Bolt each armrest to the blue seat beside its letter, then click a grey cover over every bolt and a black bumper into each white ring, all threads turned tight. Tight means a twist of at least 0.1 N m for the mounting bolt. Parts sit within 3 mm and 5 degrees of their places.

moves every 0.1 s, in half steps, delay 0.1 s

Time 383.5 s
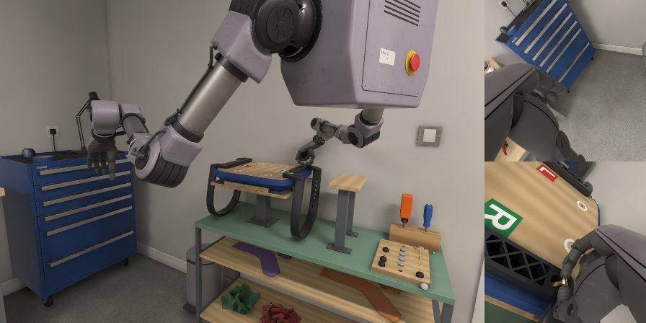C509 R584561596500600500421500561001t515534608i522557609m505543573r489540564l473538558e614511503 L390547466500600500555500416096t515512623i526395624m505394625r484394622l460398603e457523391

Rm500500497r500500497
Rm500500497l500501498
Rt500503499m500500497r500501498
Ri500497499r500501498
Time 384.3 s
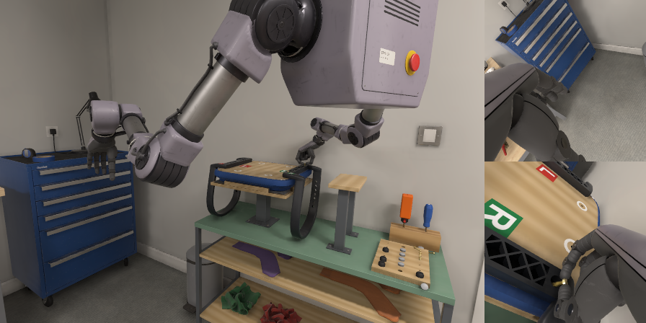C509 R584561596500600500421500561000t515535608i522555609m505544567r488541560l473539555e614511503 L390547466500600500555500416096t515512623i526395624m505394625r484394622l460398603e457523391

hold
R502500501
R502496501
R500494500500506500500
R499492497500512500500
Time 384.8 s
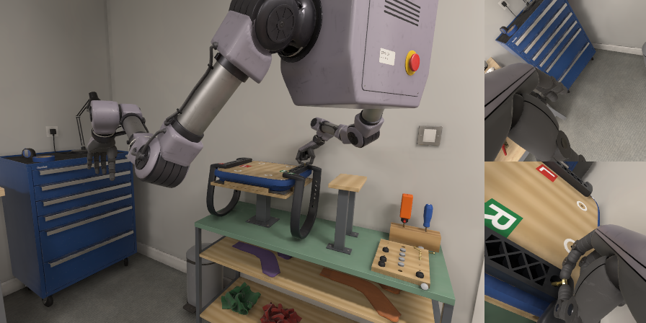C509 R584560596500600500421500561000t515535608i522555610m505544567r488541560l473539555e615511502 L390547466500600500555500416096t515512623i526395624m505394625r484394622l460398603e457523391

R496494494500518500500
R494496493500522500500
R494498493500522500500
R496498494500516500500
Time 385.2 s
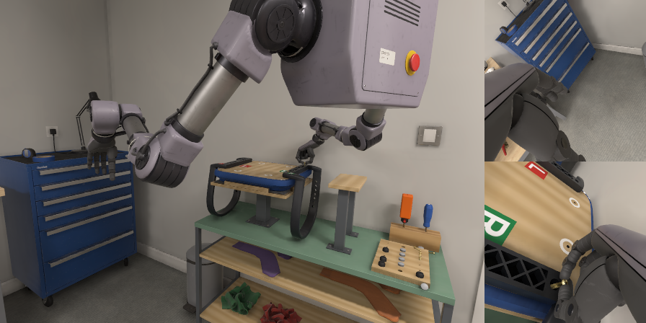C509 R583559595500600500430500571000t515535608i522555610m505544567r488541560l473539555e616515499 L390547466500600500555500416096t515512623i526395624m505394625r484394622l460398603e457523391

R497498492500508500500
R498500493
hold
hold
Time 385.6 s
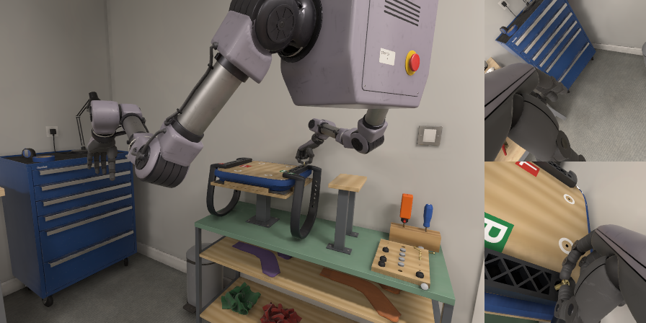C509 R582559593500600500434500575000t515535608i522555610m505544567r488541560l473539555e616516497 L390547466500600500555500416096t515512623i526395624m505394625r484394622l460398603e457523391

R500500500
Rm500499501r500500501
hold
hold
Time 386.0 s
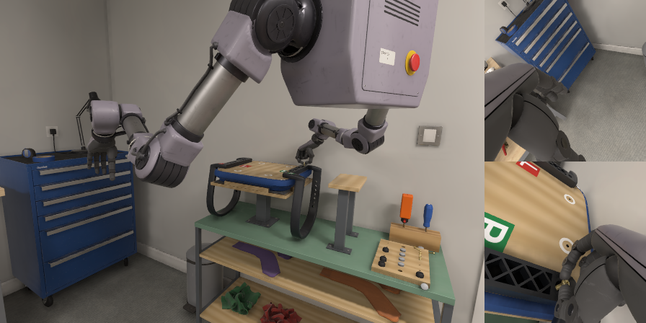C509 R582559593500600500434500575000t515535608i522555610m505544568r488541560l473539555e616516497 L390547466500600500555500416096t515512623i526395624m505394625r484394622l460398603e457523391

R499500497
R497500497
R497500497
R497500497
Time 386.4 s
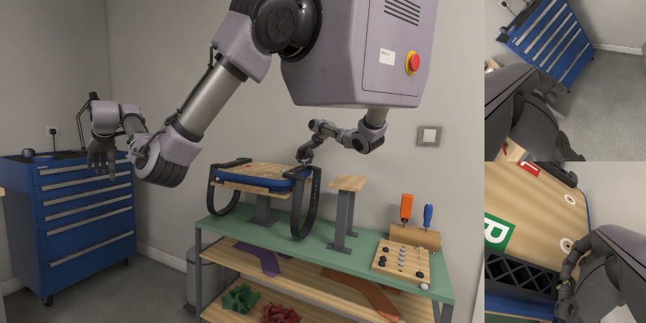C509 R582559593500600500434500575000t515536608i522555610m505543568r488541560l473539555e616516497 L390547466500600500555500416096t515512623i526395624m505394625r484394622l460398603e457523391

hold
R499500497
R500500500
R501500503
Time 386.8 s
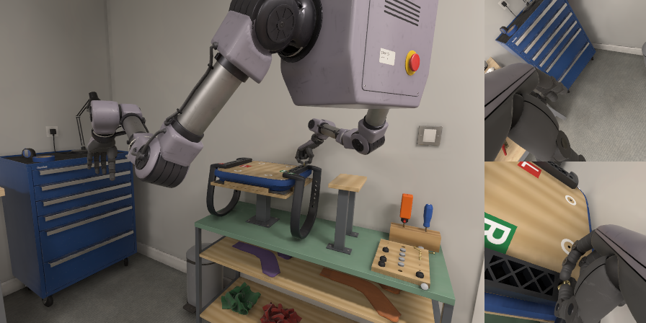C509 R582559592500600500434500575000t515536608i522555610m505543568r488541560l473539555e616517497 L390547466500600500555500416096t515512623i526395624m505394625r484394622l460398603e457523391

R502500505
R503500503
hold
hold
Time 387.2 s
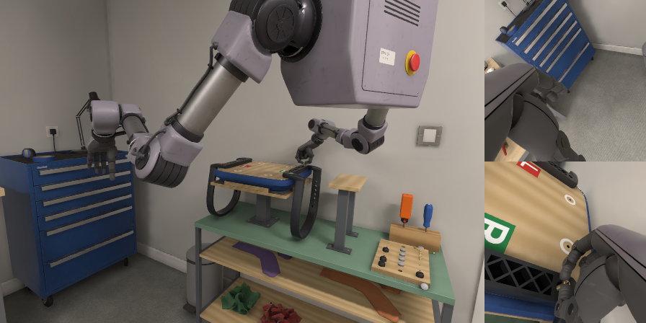C509 R582559593500600500434500575000t515536608i522555610m505543568r488541560l473539555e616516497 L390547466500600500555500416096t515512623i526395624m505394625r484394622l460398603e457523391

hold
hold
R502500501
R502502501
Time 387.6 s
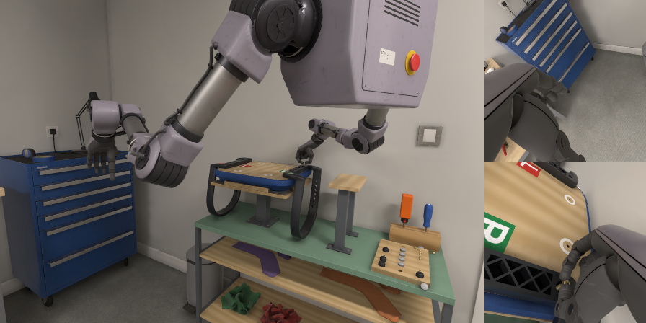C509 R582559593500600500434500575000t515536608i522555610m505543568r488541560l473539555e616516497 L390547466500600500555500416096t515512623i526395624m505394625r484394622l460398603e457523391

R501504503
R500506500
R500508500
R500506500
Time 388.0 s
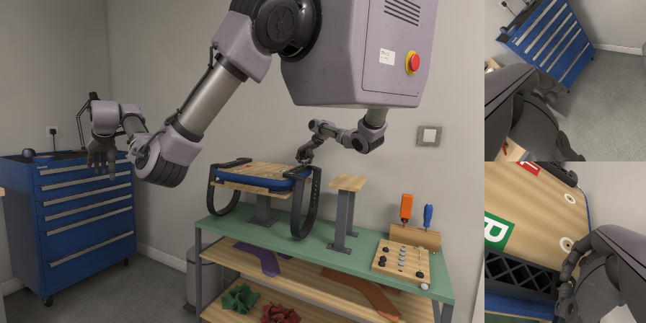C509 R582560593500600500434500575000t515537607i521553609m505543568r488541560l473539555e616516497 L390547466500600500555500416096t515512623i526395624m505394625r484394622l460398603e457523391

R500502500t500499501i500502500m500500502r500500501l500500501
Rt500495502i501506501m500500504r500499504l500499503
Rt500493502i501509501m500500506r500499505l500499504
Rt500493501r500499504l500499504
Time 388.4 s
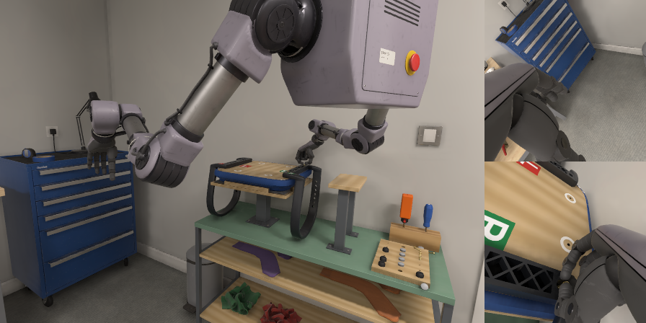C509 R582560593500600500434500575002t516534608i522559609m505543572r489540564l473538557e616516497 L390547466500600500555500416096t515512623i526395624m505394625r484394622l460398603e457523391

Rt500494501
Rt500498500
hold
Rt500501500
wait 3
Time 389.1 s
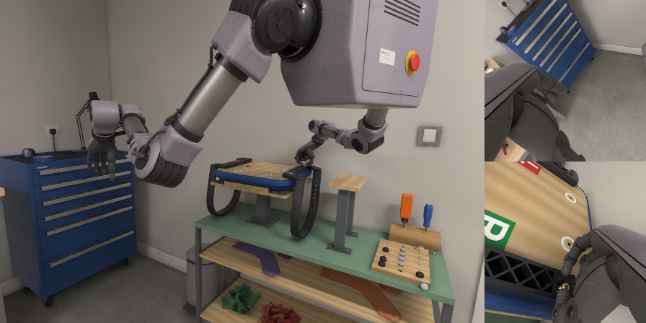C509 R582560593500600500434500575008t516530608i522562610m505543574r489540566l473537560e616516497 L390547466500600500555500416096t515512623i526395624m505394625r484394622l460398603e457523391

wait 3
R500484500
R500470500
R499458502
R500454500
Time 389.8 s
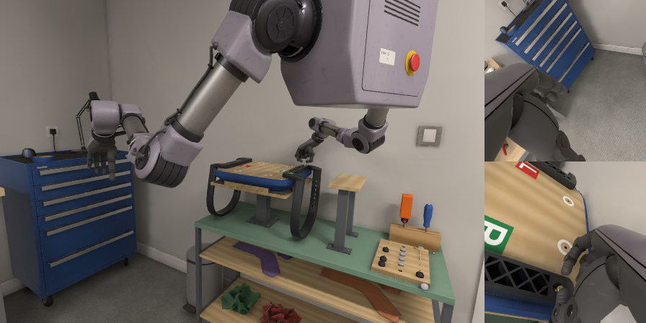C509 R582555593500600500434500575008t516530609i522562610m505543574r489540566l473537560e617515498 L390547466500600500555500416096t515512623i526395624m505394625r484394622l460398603e457523391

R500468500
R500488500
hold
hold
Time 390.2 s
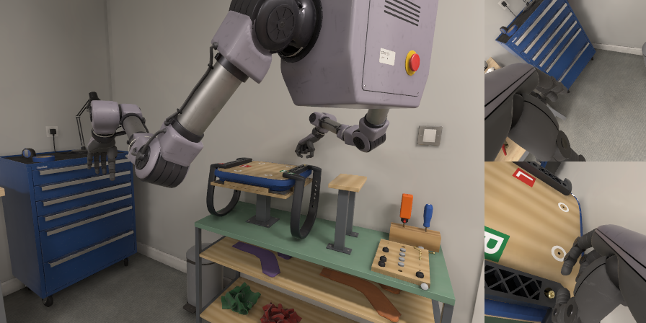C509 R582551593500600500434500575008t516530608i522562610m505543574r489540566l473537560e618515499 L390547466500600500555500416096t515512623i526395624m505394625r484394622l460398603e457523391

hold
Rt500497504i500505506m500500504r500500501
Rt499486512i501518514m500502520r500498513l500498505
Rt500473516i503533515m500522542r500511539l500501526
Rt500464510i503533508m500555544r497547554l496525546
Rt501472503i502524500m500553529r495564540l489555540
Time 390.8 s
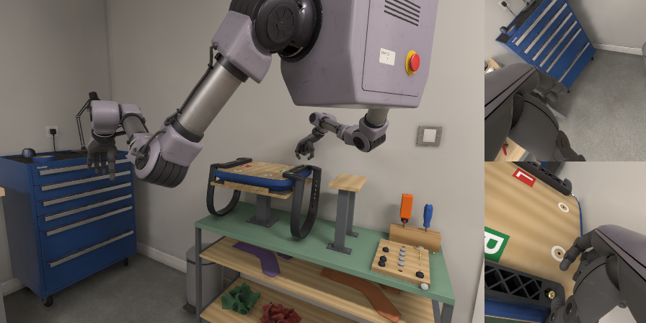C509 R582551593500600500434500575046t515510623i524589626m505553608r489542594l474535577e618515499 L390547466500600500555500416096t515512623i526395624m505394625r484394622l460398603e457523391

Rm500539509r496548516l488559518
Rt500494498m500518500r498525500l492537499
Rt500498499r499511498l497515495
Rl498508496
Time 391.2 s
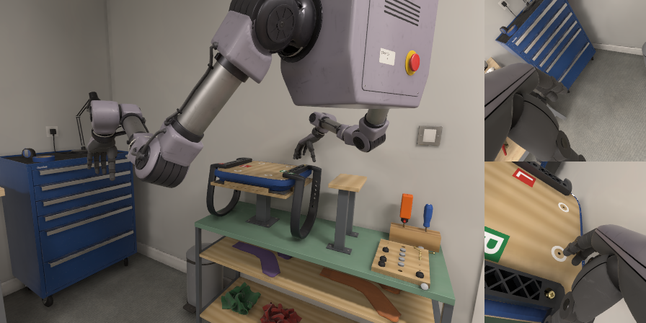C509 R582551593500600500434500575096t515489623i526605624m505604626r484601623l462596606e618515499 L390547466500600500555500416096t515512623i526395624m505394625r484394622l460398603e457523391

hold
R496498494t500509502i499493501m500496500r500496500l501496502
R488496482500496500500t500513502i499489501m500493500r501492500l502491504
R475492465500488500500t500514501i499487501m500490500r501489500l502491504
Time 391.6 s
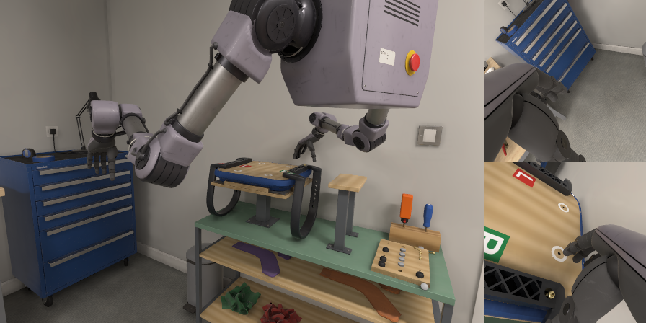C509 R582550592500600500434500575095t515492624i525601625m505604625r484603621l461598605e618515498 L390547466500600500555500416096t515512623i526395624m505394625r484394622l460398603e457523391

R465488446500482500500t500512500i499489500m500489500r501489500l502492503
R456486431500476500500t500510500i499490500m500489500r501489500l502492502
R451486421498474499500i499490500m500489500r501489500l502492501
R451492421498474499500t500507500i500495500m500489500r501490500
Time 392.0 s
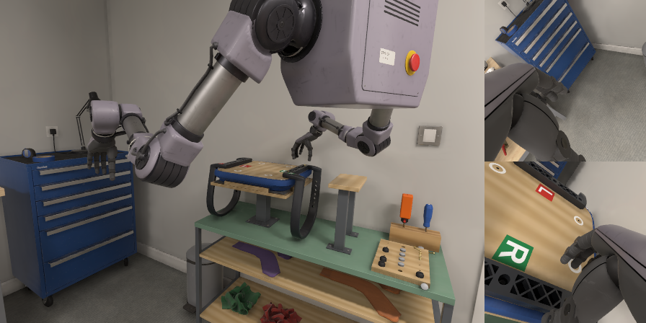C509 R574548580500600501424500565066t516508625i524586625m505590625r485589621l464586610e621520492 L390547466500600500555500416096t515512623i526395624m505394625r484394622l460398603e457523391

R455502427499476502500i500495500m500495500r500495500l501497500
R467516447499482502500m500495500r500496500l501498500
R484530475m500499500
R496528494t500504500i500497500m500498500
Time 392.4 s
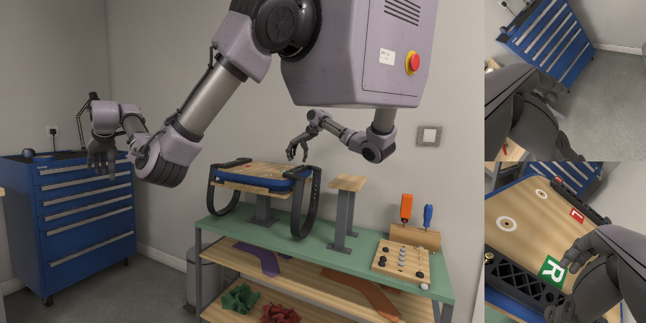C509 R566549567500600501415500553053t516513624i524580625m505582625r486581621l465581610e621524486 L390547466500600500555500416096t515512623i526395624m505394625r484394622l460398603e457523391

Rt499499500i500499500
R502504501t500504500i500498500m500498500
Rt500499500i500501500
Rm500499500
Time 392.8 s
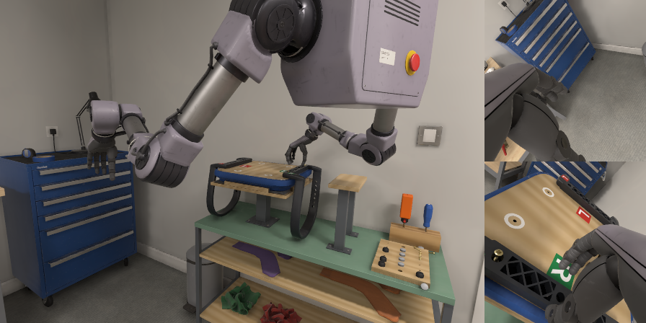C509 R566552567500600500415500553049t515515624i523578625m505580625r486580621l465581610e621525485 L390547466500600500555500416096t515512623i526395624m505394625r484394622l460398603e457523391

hold
hold
R498510499
R498520499
R499532497498500499500
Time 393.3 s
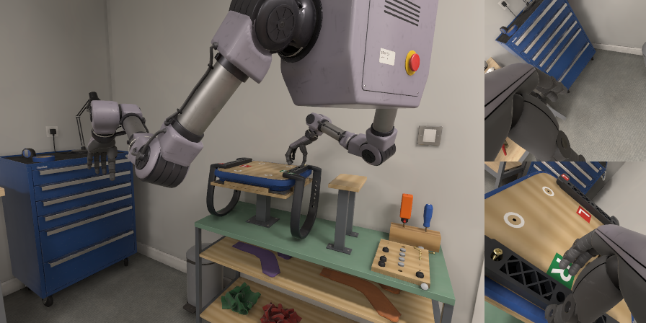C509 R566554567500600500415500553051t515514624i523579625m505580625r486580621l465581610e620525485 L390547466500600500555500416096t515512623i526395624m505394625r484394622l460398603e457523391

R501534498
R502532501
R500524500
R500514500
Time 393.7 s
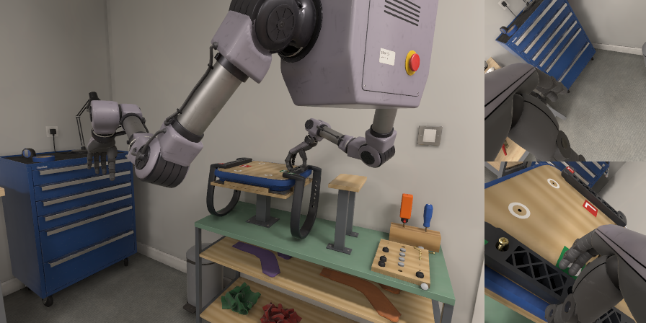C509 R566561567500600499415500553051t515514624i523579625m505580625r486580621l465581610e619526483 L390547466500600500555500416096t515512623i526395624m505394625r484394622l460398603e457523391

hold
hold
Rt500502500i500498500m500498500r500498500
Rt500505500i500495500m500495500r500495500l501496500
Rt500508500i499492500m500492500r501492500l502493500
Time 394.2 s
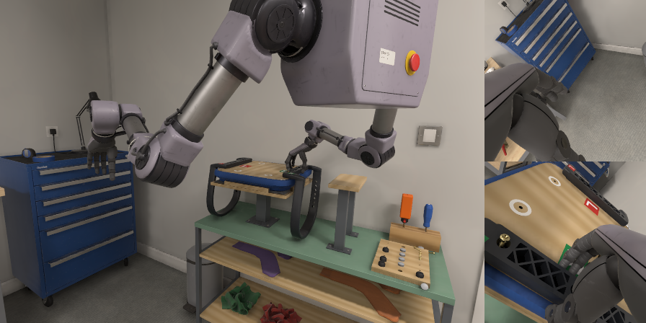C509 R566561567500600500415500553049t515515624i523579625m505579625r486579621l465580610e619527483 L390547466500600500555500416096t515512623i526395624m505394625r484394622l460398603e457523391

Rt500511500i499490500m500490500r501490500l502490500
Rt500511500i499489500m500489500r501489500l502490500
Rt500504500i500499500m500498500
Rt500505499i500499499m500500499r500499500
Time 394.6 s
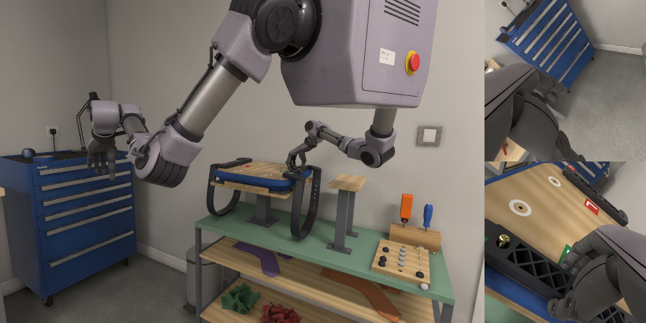C509 R566561567500600500415500553034t515521625i522570626m505570626r487570622l467569610e619527483 L390546466500600500555500416096t515512623i526395624m505394625r484394622l460398603e457523391

Rt501511497i500497498m500500498r500498499
Rt501514496i500494498m500498498
Rt501513497m500497499r500498499l500499500
Rt501514497i499493499m500496499l500498500
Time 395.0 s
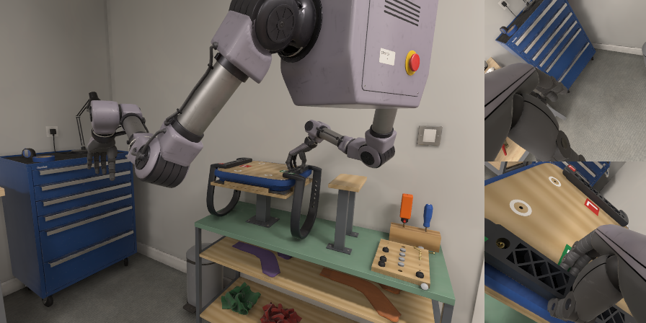C509 R566561567500600500415500553034t515522624i523570625m505571625r487571622l468567610e619527483 L390547466500600500555500416096t515512623i526395624m505394625r484394622l460398603e457523391

hold
hold
R498500499500500500500r500499500
R499500497
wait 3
R499502497
R500502496500498500500
hold
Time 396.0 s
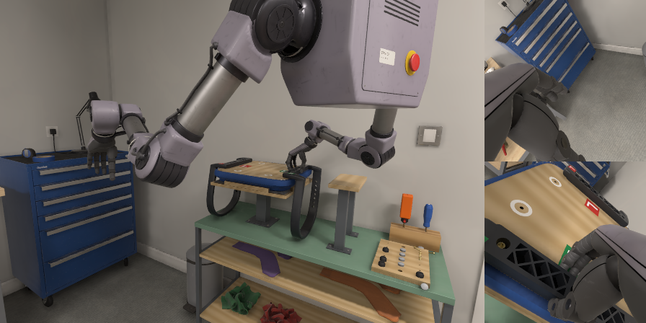C509 R566561567500600500415500553034t515522624i523570625m505571625r487571622l468567610e619527483 L390547466500600500555500416096t515512623i526395624m505394625r484394622l460398603e457523391

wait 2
Rt501507499i500497500m500498500
Rt500501500i500499500m500499500r500499500l500499500
Rt500499500i500501500m500501500r500501500l500501500
hold
Rt500499500i500501500m500502500r500502500l500502500
Ri500501500r500502500l500502500
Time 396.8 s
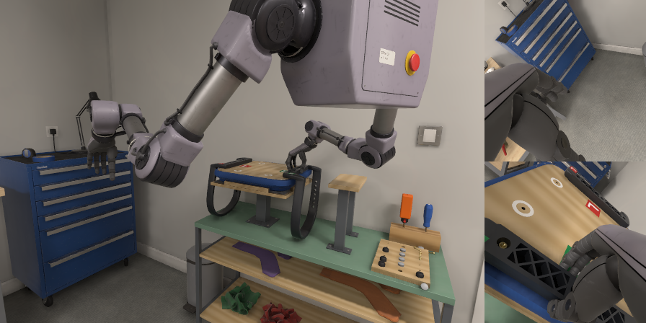C509 R566561566500600500415500552038t515520624i523572626m505573625r487573622l467569610e619527482 L390547466500600500555500416096t515512623i526395624m505394625r484394622l460398603e457523391

Rt500495500i501505500m500505500r500505500l499506500
Rt500495500i501508500m500506500r499507500l498511499
Ri501506500r500505500l498511499
Ri500502500l499506500
Rl500501500
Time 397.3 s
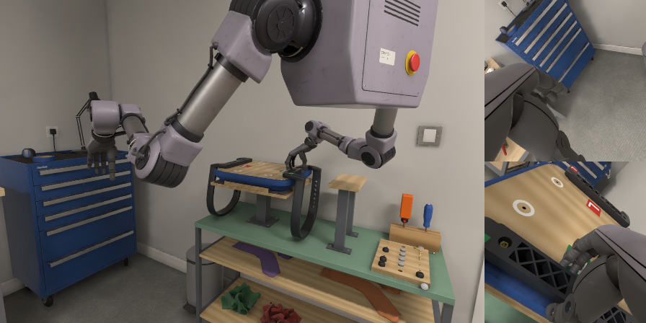C509 R566561566500600500415500552049t515515624i523579626m505579625r486579622l465579609e619527482 L390547466500600500555500416096t515512623i526395624m505394625r484394622l460398603e457523391

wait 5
R500496500
R500488500
R500472500
R500452500
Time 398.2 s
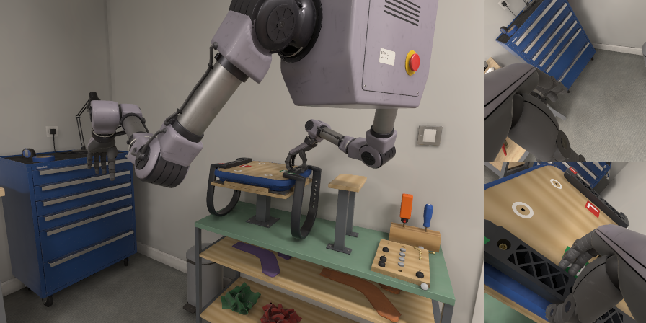C509 R566559566500600500415500552049t515515624i523579626m505579625r486579622l465579609e620526483 L390547466500600500555500416096t515512623i526395624m505394625r484394622l460398603e457523391

R500452500
R499474502
hold
hold
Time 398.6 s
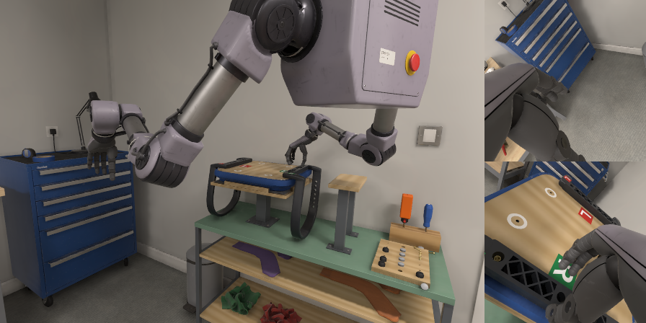C509 R566552566500600500415500552049t515515624i523579626m505579625r486579622l465579609e620525485 L390547466500600500555500416096t515512623i526395624m505394625r484394622l460398603e457523391

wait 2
Rt500499500i500501500m500499500
Rt500494501i501508501m500491497r500494498l500499500
Rt500484501i502517501m500474480r502477487l503484498
Rt500477499i502521499m500468461r502465468l507463482
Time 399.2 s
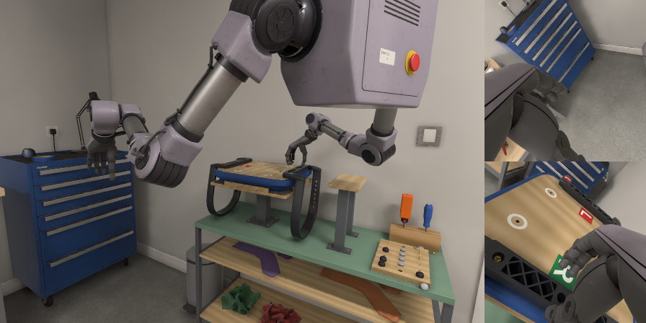C509 R566552566500600500415500552054t515508625i524587627m505567620r487570618l466575609e620525485 L390547466500600500555500416096t515512623i526395624m505394625r484394622l460398603e457523391

Rt501480498i502518498m500476457r502469455l508460460
Rt500488498i501510498m500491470r501485459l504477458
Rm500498487l501494472
Rm500500496l499501488
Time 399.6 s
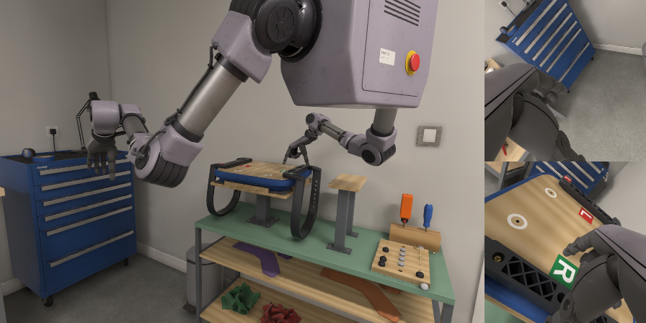C509 R566552566500600500415500552071t515489623i526605625m505544576r489540569l473537565e620525485 L390547466500600500555500416096t515512623i526395624m505394625r484394622l460398603e457523391

Rl500501494
Rm500500499r500500499
R507498494497498501500t500508501i499494501l500500499
R518494486494494504500t500511501i499490501
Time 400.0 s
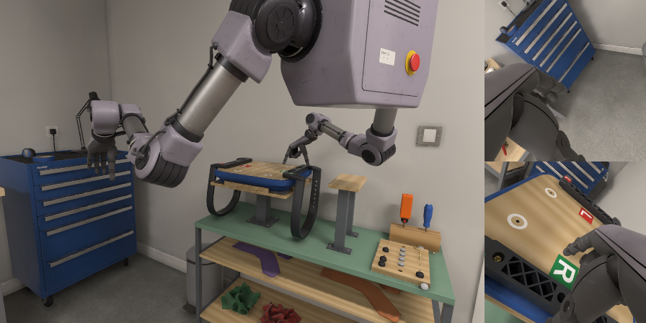C509 R566552566500600499414500551069t515490624i526603625m505544574r489540566l473538559e621525485 L390546466500600500555500416096t515512623i526395624m505394625r484394622l460398603e457523391

R536490473489488506500t500513501i499488501
R552484460481480510500t500511497i499490499
R563482447477476510500t500511492i499490494
R573480438474472511500t500511487i499490489
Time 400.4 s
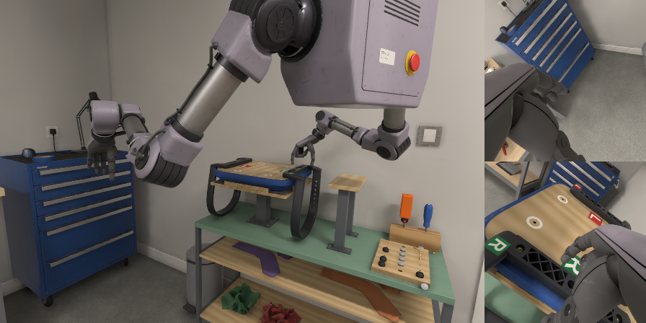C509 R576549558495599488408501540044t515507622i524588624m505544574r489540566l473537560e640516486 L390546466500600500555500416096t515512623i526395624m505394625r484394622l460398603e457523391

R578486431472472513500t500510487i499490486
R580492426471474514500t500510492i499491490
R579498423472476513500t500510496i499491495
R580502420470478512500t500509499i499490499
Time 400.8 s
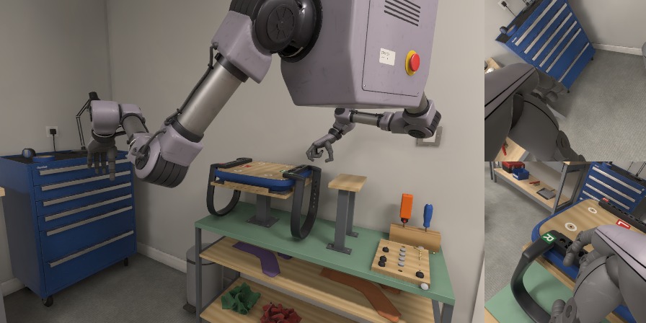C509 R592548542491594468403499522025t515520609i523575610m505544574r489540566l473537560e662494485 L390547466500600500555500416096t515512623i526395624m505394625r484394622l460398603e457523391

R580506420472478513500t500505499i499494499
R580508421474480511500i499495500
R580510421475482510500i499496500
R582512422475484510500
